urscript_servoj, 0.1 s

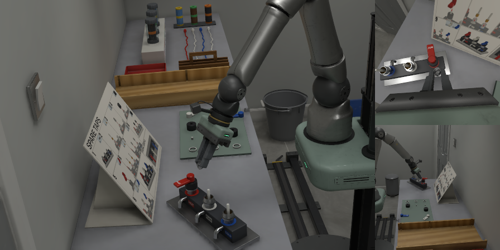R joints -35 13 -4 125 -8 12 12, 472 253 931, 44 22 -87, 45 -90 0, 16. Torso joints 457. Base. Camera 488 1516 1710, 1 -89 -46, -100 3 -8
servoj([-0.6178, 0.2305, -0.0742, 2.1831, -0.1355, 0.2169, 0.2116])
rq_move(217)
set_torso([0.457])
set_base([0.000, 0.000, 0.0000])

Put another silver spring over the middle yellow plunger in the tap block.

servoj([-0.8637, 0.2382, -0.2574, 2.2050, -0.2571, 0.0938, 0.3925])
rq_move(232)
set_base([0.000, 0.000, 0.0001])
